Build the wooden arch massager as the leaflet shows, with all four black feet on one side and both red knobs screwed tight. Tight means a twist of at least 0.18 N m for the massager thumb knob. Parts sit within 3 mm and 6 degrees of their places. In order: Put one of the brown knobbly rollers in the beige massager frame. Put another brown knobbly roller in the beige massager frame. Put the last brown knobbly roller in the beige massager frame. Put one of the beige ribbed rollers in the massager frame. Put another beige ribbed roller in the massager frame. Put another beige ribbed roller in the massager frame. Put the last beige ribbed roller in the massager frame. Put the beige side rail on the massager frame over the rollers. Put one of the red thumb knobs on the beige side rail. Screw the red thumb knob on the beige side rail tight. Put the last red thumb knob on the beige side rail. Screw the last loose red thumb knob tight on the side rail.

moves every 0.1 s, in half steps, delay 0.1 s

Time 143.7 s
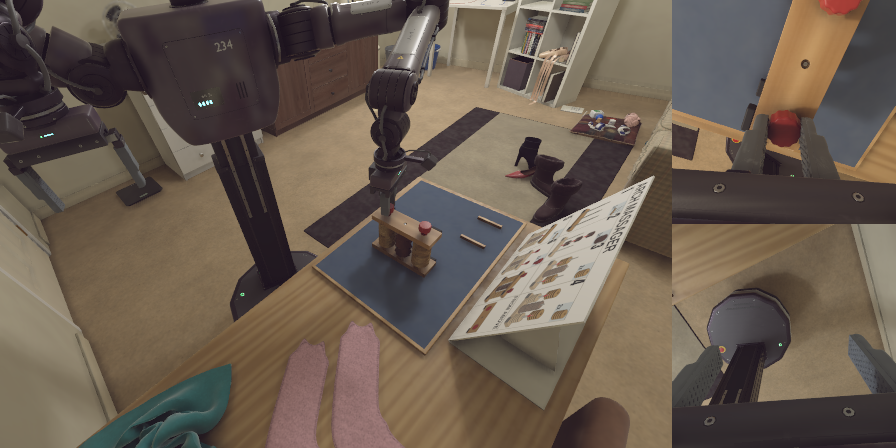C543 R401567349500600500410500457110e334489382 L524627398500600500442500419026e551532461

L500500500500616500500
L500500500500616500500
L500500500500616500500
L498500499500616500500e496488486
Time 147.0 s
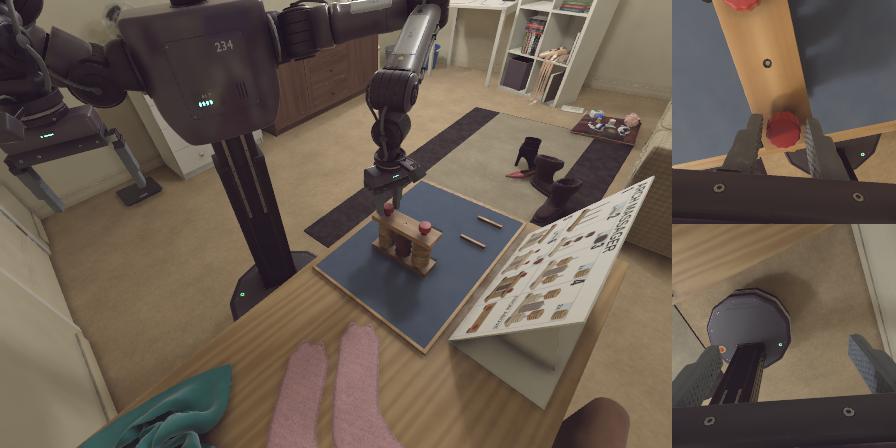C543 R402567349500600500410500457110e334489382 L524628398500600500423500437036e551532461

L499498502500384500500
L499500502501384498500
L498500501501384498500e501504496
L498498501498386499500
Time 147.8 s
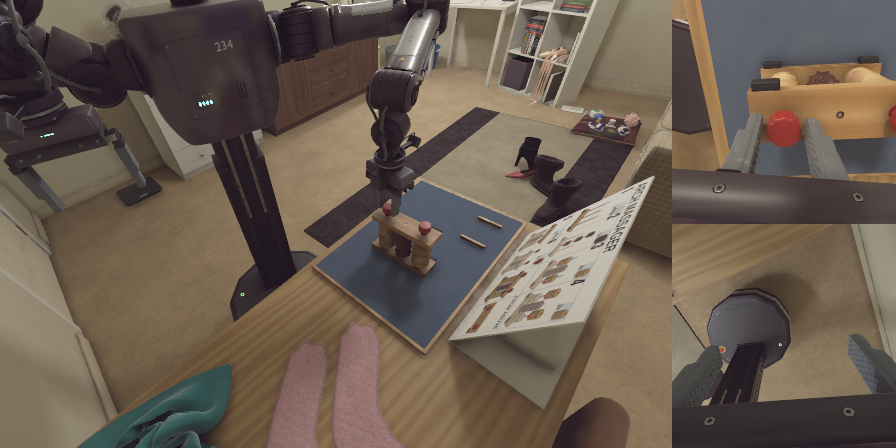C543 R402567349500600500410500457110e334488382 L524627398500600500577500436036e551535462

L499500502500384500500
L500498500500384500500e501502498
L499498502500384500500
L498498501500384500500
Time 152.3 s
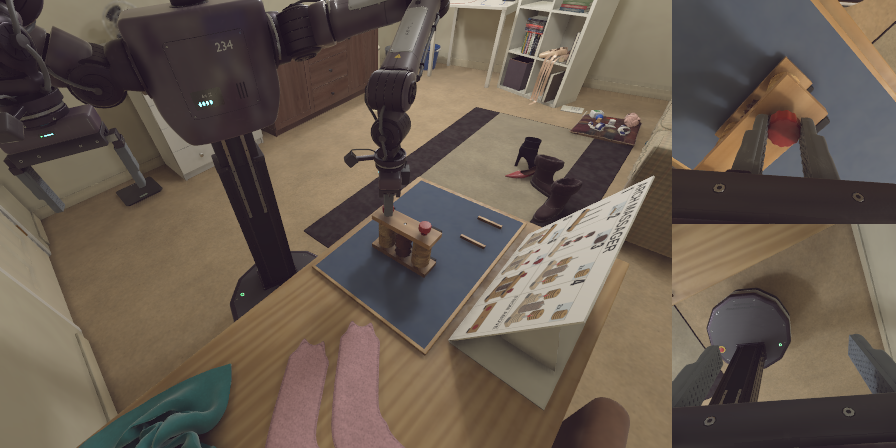C543 R402567349500600500410500457110e334489382 L524628398500600500519500598026e550526459

hold
L498502501500500500500
hold
L499502502500500500515
L499502502500498500510
L498502501500498500500
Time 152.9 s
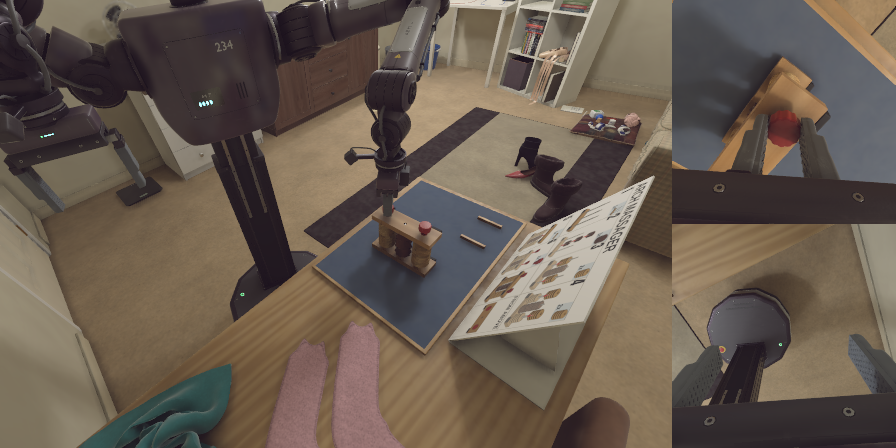C543 R402567349500600501410500457110e334489382 L524628398500600500521500598026e549526459

hold
hold
hold
L499498502500476500500
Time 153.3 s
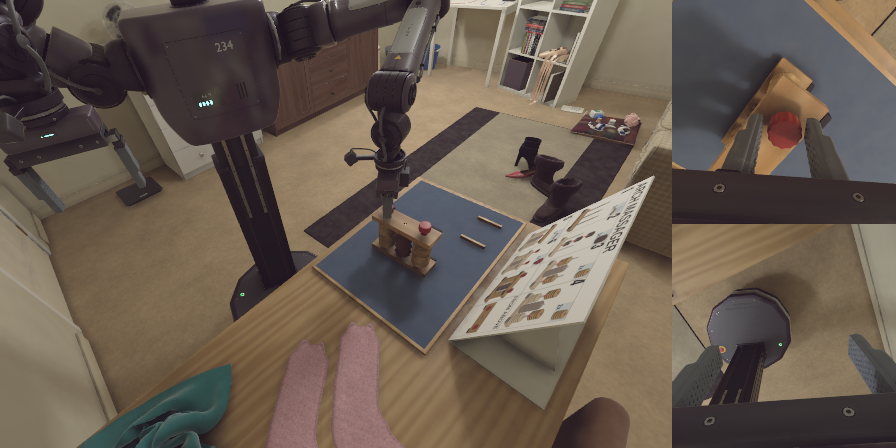C543 R402567349500600501410500457110e334489382 L524628397500600500521500598036e549526459

L499498502500434500500
L499498502500406500500e502504501
L499498502500396500500
L498498501500396500500
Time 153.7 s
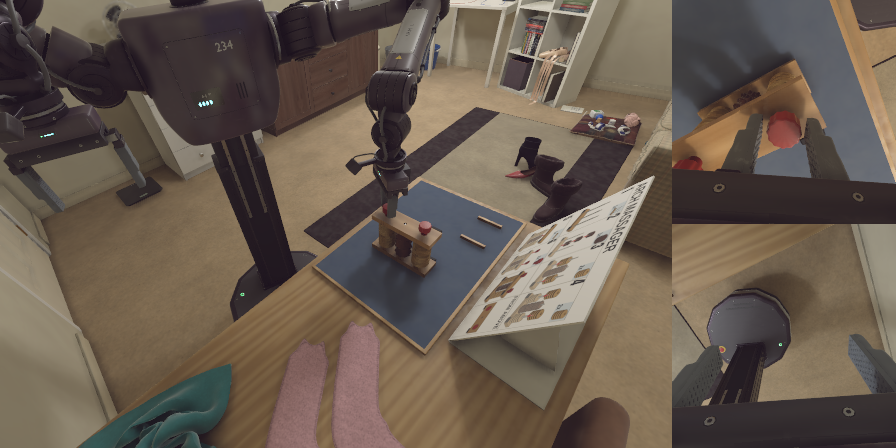C543 R402567349500600500410500457110e334489382 L524628397500600500469500595036e550527459

L498498501500396500500
L499498502501396498500e501506496
L499498502499396498500
L498500501498396499500
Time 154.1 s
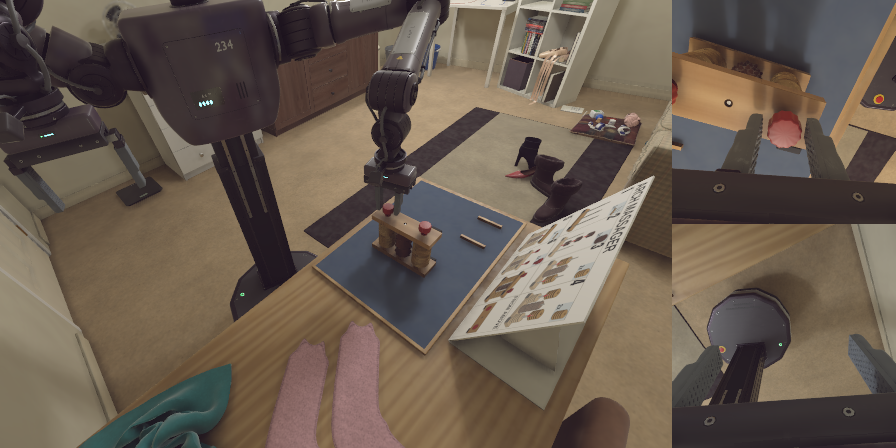C543 R402567349500600501410500457110e334489382 L524628397501600500406500535036e550530460

L498500501500396500500e501506496
L499498502500396500500
L499498502500396500500
L499498502500396500500e499506496
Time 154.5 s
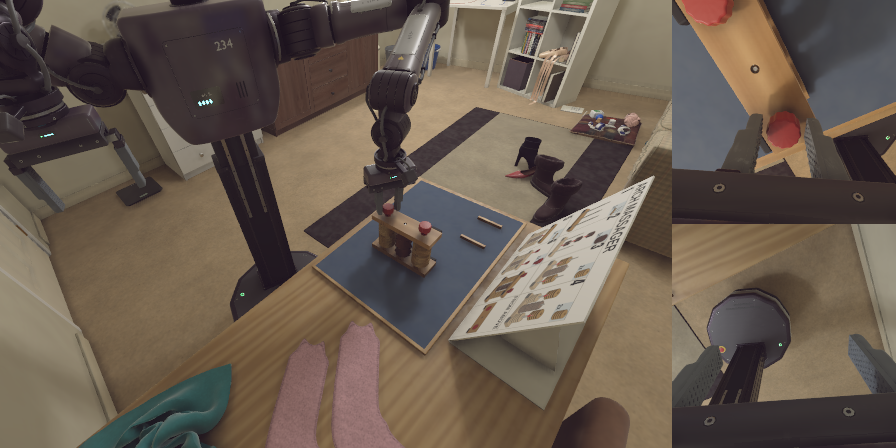C543 R402567349500600501410500457110e334488382 L524628398500600500406500467036e551531460

L499498502500396500500
L498498501498396499500
L498498501501396498500
L499498502500396500500e499502496
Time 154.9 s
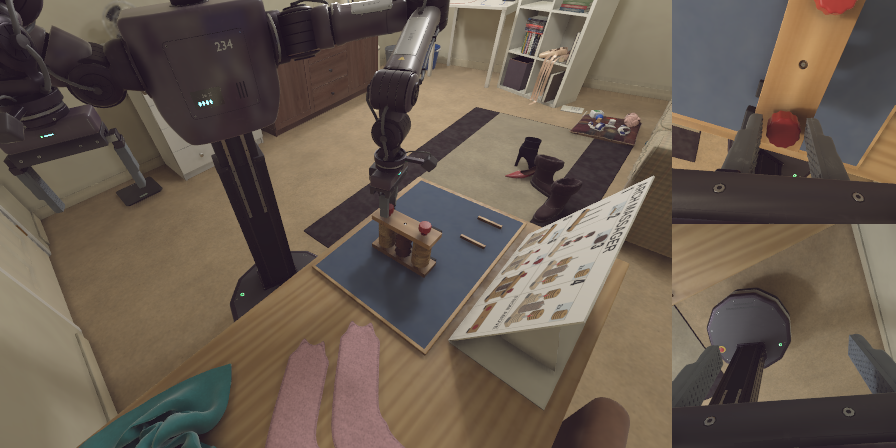C543 R402567349500600501410500457110e334489382 L524628398500600500458500409036e551533461

L499500502500396500500
L498500501500420500500
L498498501500462500500
hold
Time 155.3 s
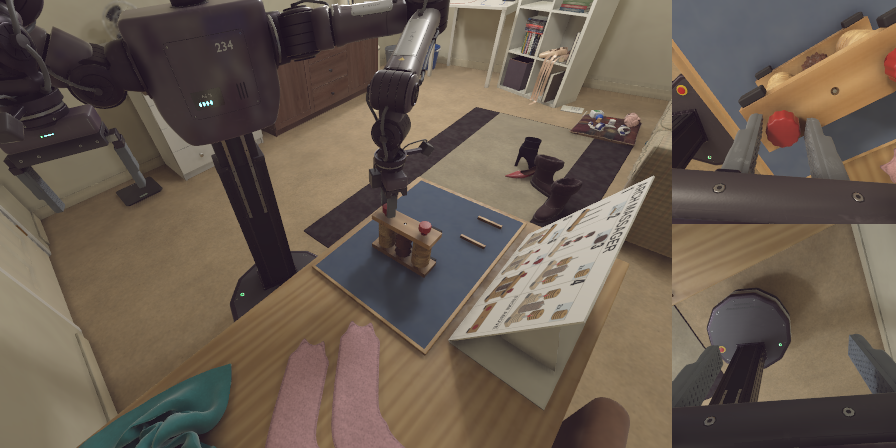C543 R402567349500600500410500457110e334489382 L524628397500600500522500403036e551534461

hold
L499498502500502500464
hold
hold
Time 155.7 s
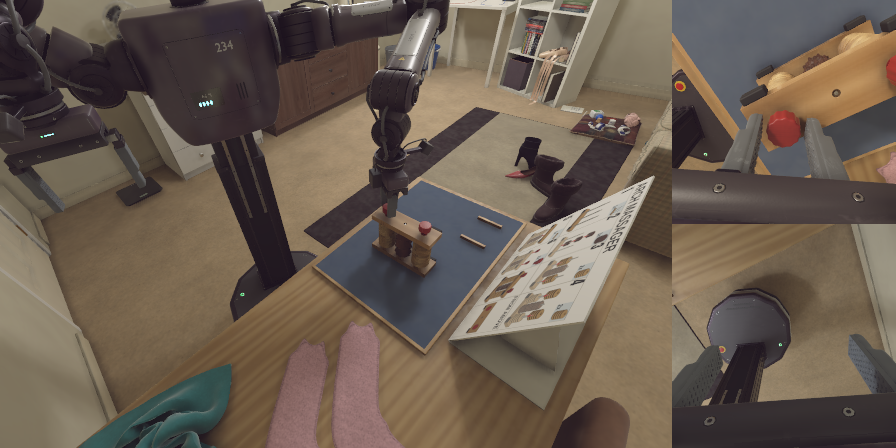C543 R402567349500600500410500457110e334489382 L524628398500600500522500402036e551534462

hold
hold
hold
L498500501500506500500
L498500501500540500500
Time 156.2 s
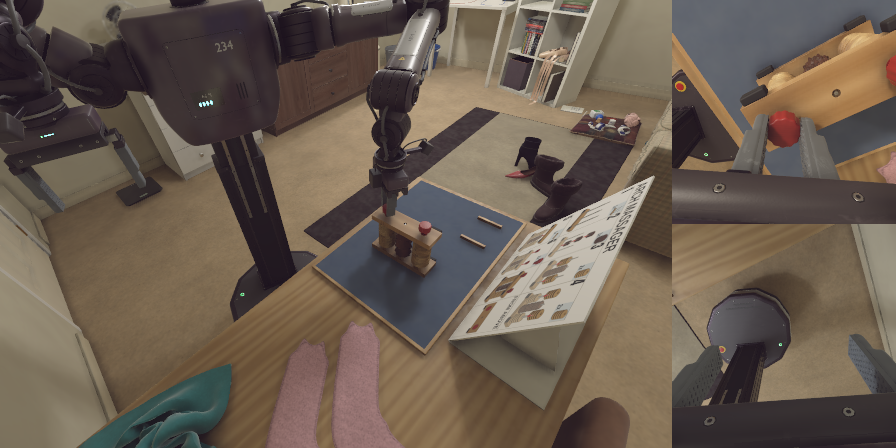C543 R402567349500600501410500457110e334489382 L524628398500600500522500402026e551534462

L498500501500576500500e500492494
L498500501500592500500
L498502501500596500500
L498502501500596500500
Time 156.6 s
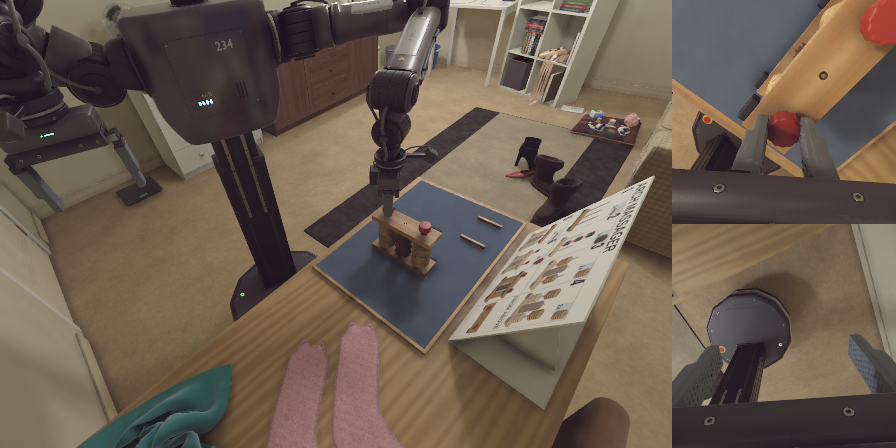C543 R402567349500600500410500457110e334488382 L524628398500600500475500403026e551533461

L499502502500596500500e499490496
L499502502500594500500
L499504502500594500500
L499504502500596500500
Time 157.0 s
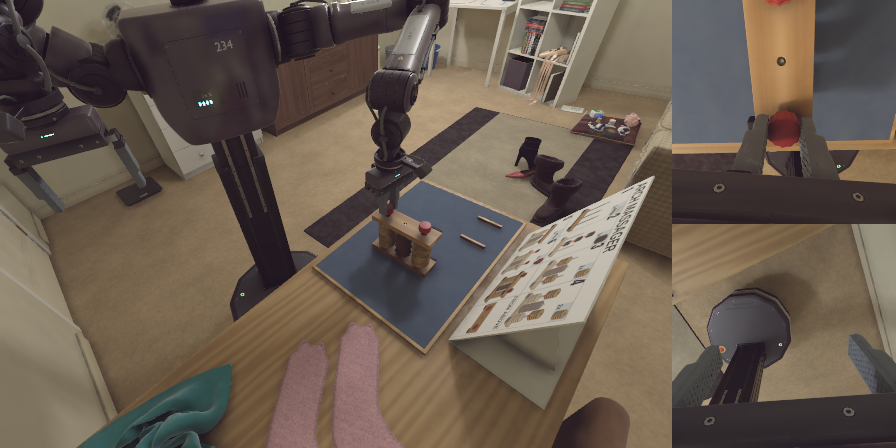C543 R402567349500600501410500457110e334489382 L524628398500600500417500445026e551532461

L499504502500596500500e499490496
L499508502500600500500
L499510502500602500500
L499510502500596500500
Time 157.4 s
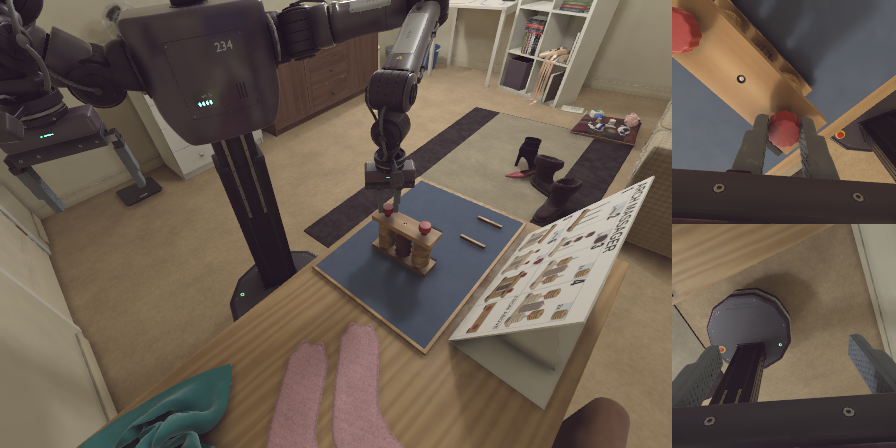C543 R401567349500600500410500457110e334489382 L524628397500600500401500516026e550530460

L499512502500586500500e498492491
L499512502500578500500e497490489
L499512502500568500500
L499512502500542500500
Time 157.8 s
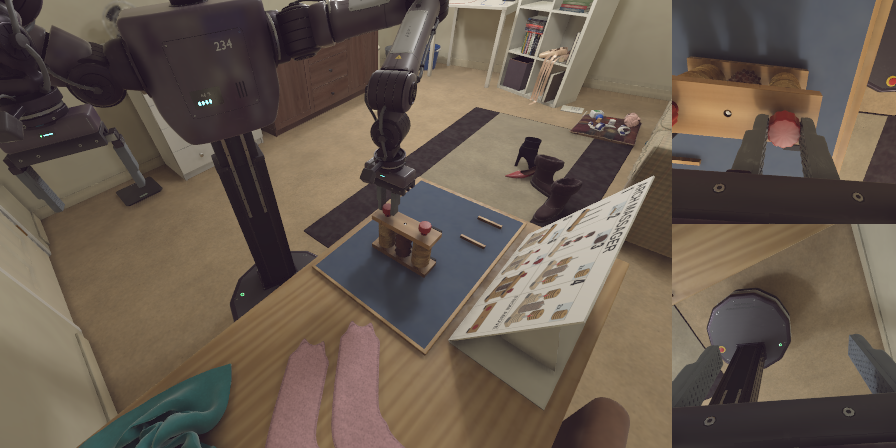C543 R401567349500600500410500457110e334488382 L524628397500600500432500573026e550528459

hold
hold
L499510502500502500520
hold
hold
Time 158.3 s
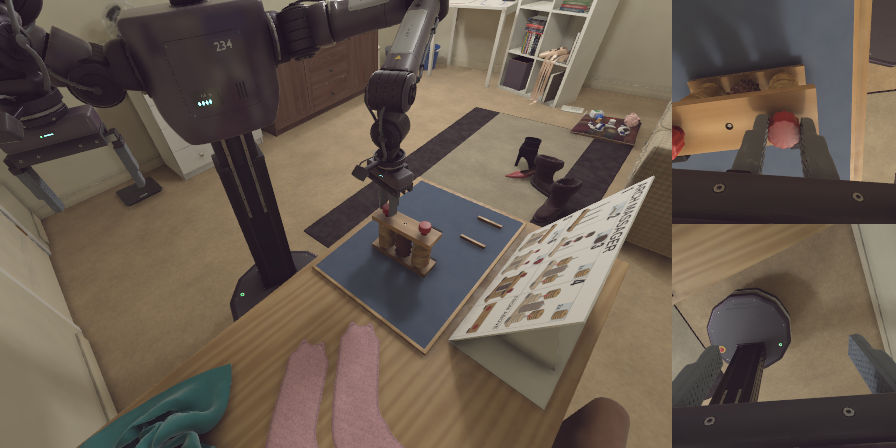C543 R401567349500600500410500457110e334489382 L524628397500600500446500584026e550528459

hold
hold
hold
hold
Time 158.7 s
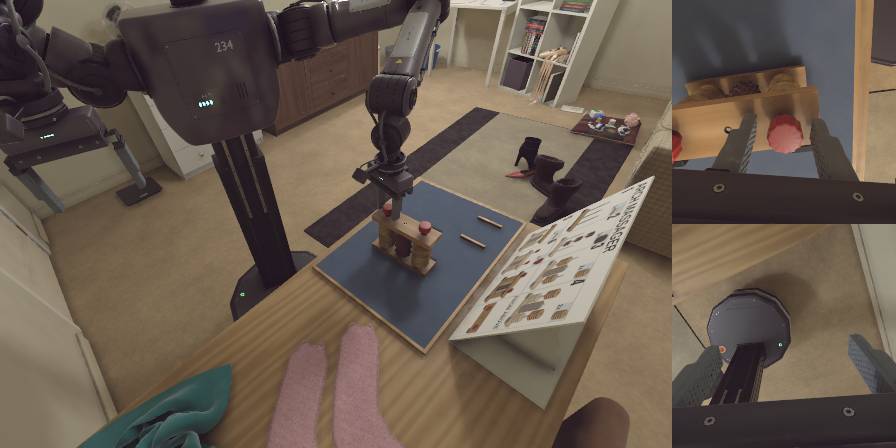C543 R402567349500600501410500457110e334489382 L524630397500600500446500584046e550528459

hold
hold
L499472502
L499444504500498500500
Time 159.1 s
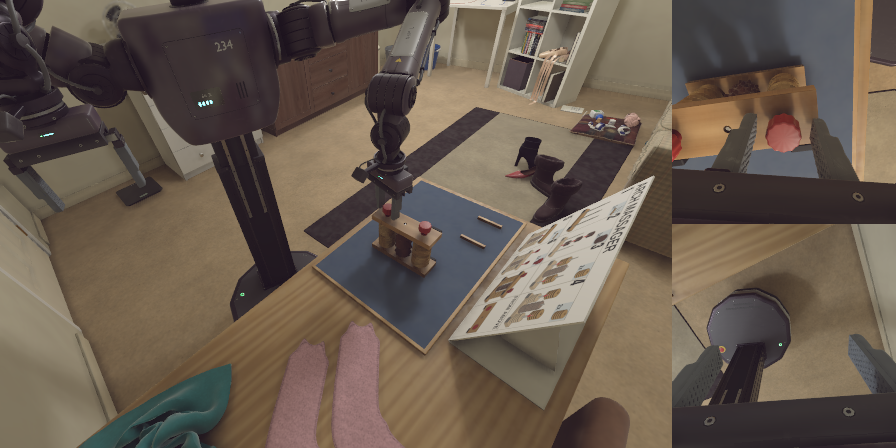C543 R402567349500600501410500457110e334489382 L524627398500600500447500584046e550528460

L494430513500490500500
L487430523500484500500
L486444529500482500500
L489464526500482500500
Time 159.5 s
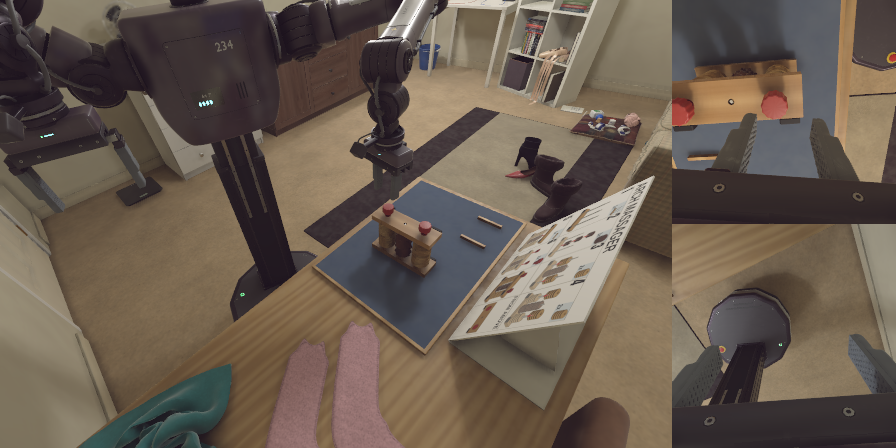C543 R402567349500600501410500457110e334489382 L523614401500600499440501580046e550525465

L494482515
L497494503502496501500
hold
hold
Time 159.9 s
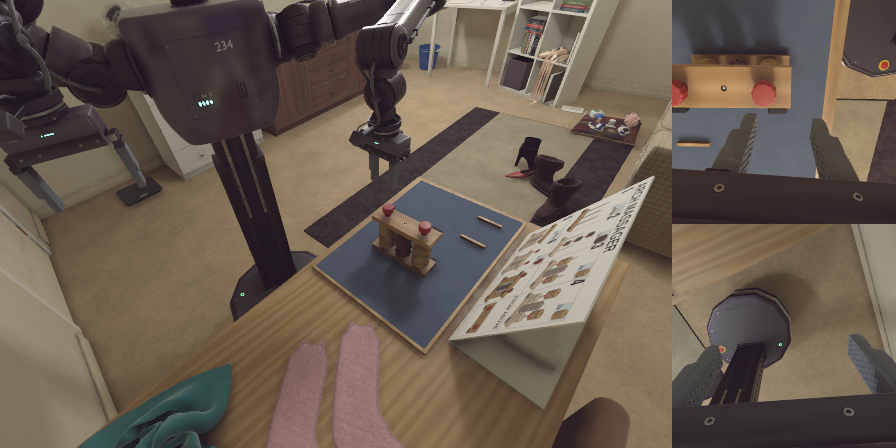C543 R402567349500600501410500457110e334489382 L521611403500600500434500575046e550525469

hold
hold
hold
hold
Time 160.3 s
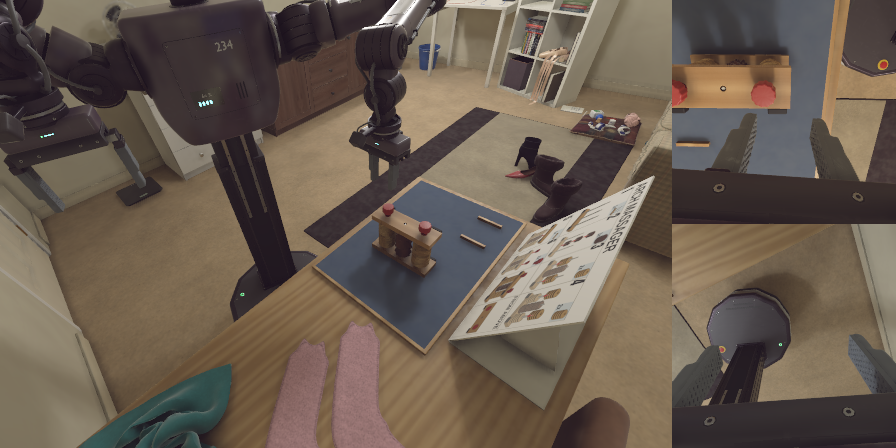C543 R402567349500600501410500457110e334489382 L521611403500600500434500575046e550525468

hold
hold
hold
hold
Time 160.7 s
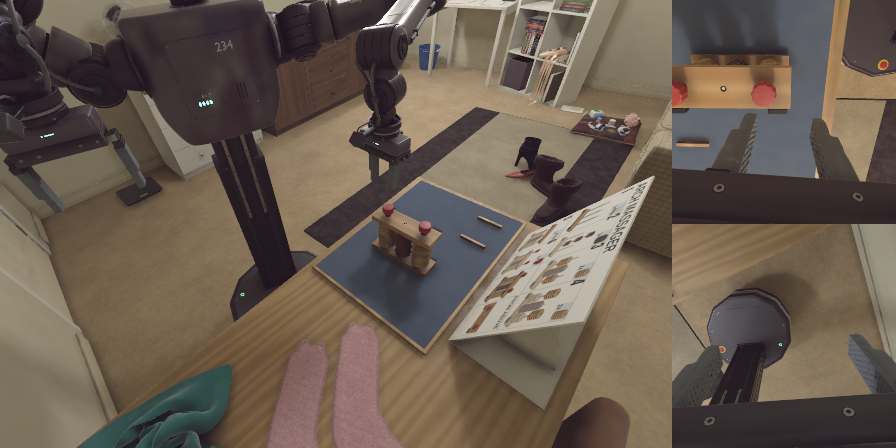C543 R402567349500600501410500457110e334489382 L521611403500600500434500575046e550525468

hold
hold
hold
hold
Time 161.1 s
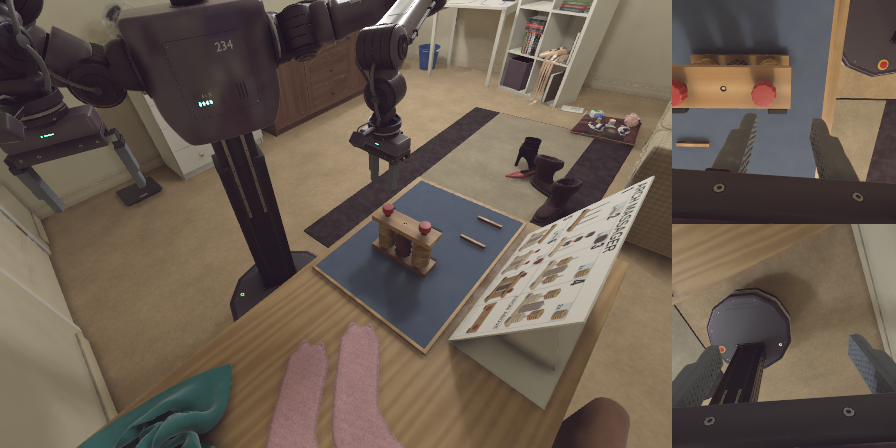C543 R402567349500600501410500457110e334489382 L521611403500600500434500575046e550525468

done
